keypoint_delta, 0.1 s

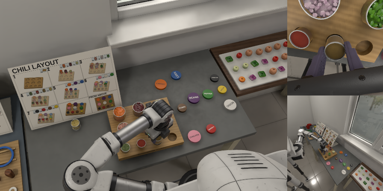R 87 1095 497, 0 100 0, 75 0 66, 36. Base. Camera 1165, 2 84 54, 100 -3 0

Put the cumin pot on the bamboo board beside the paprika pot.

R500515499507499508493499495 B500500500
